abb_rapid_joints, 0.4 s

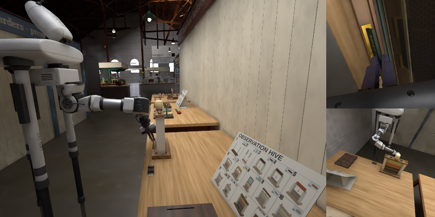R joints 8 87 -110 108 -121 78 17, 643 323 83, 36 1 -93, 93 1 36, 7. Torso joints 678. Base. Camera 691 -909 560, 3 98 -19, 100 -4 -3
MoveAbsJ [8.4,86.6,-109.9,108.5,-121.3,77.6,17.1], vmax, fine, tool0;
g_MoveTo 6.7;
Set_torso [678.2];
Set_base [0.0,0.0,0.0];

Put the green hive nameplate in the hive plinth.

MoveAbsJ [8.4,86.6,-109.9,108.4,-121.4,77.6,17.0], vmax, fine, tool0;
g_MoveTo 17.8;
